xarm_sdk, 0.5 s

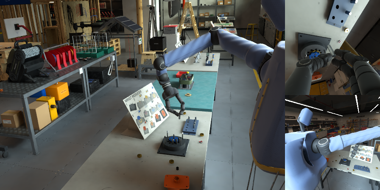R 582 -424 178, -48 32 -82, -86 -35 37, 1, tips 0 -12 176, 15 14 179, -15 8 177. Base. Camera 282 1134 871, 31 -89 -33, -95 -31 -5
arm.set_servo_cartesian([582.0, -423.7, 178.1, 155.3, 26.2, -79.6])
arm.set_gripper_position(3)
arm.move_thumb(0.0, -11.9, 176.3)
arm.move_index(15.2, 14.2, 178.9)
arm.move_middle(-15.2, 8.0, 177.1)
base.move(0.0, 0.0, 0.0)

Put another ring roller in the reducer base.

arm.set_servo_cartesian([603.1, -293.9, 165.5, 152.9, 28.0, -57.2])
arm.set_gripper_position(0)
arm.move_thumb(0.0, -7.4, 174.5)
arm.move_index(15.2, 7.2, 175.9)
arm.move_middle(-15.2, 7.9, 177.1)
